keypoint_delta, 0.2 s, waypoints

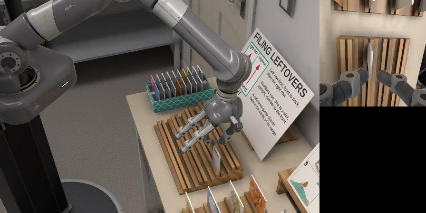R 131 989 943, -11 99 -3, -96 -11 -27, 12, tips 0 -19 176, 30 125 157, 0 17 178, -30 124 157. Base. Camera 1946, -3 67 75, 100 5 0

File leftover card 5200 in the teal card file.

R500524495497500497505501500t500501500i500500500m500499500 B500500500
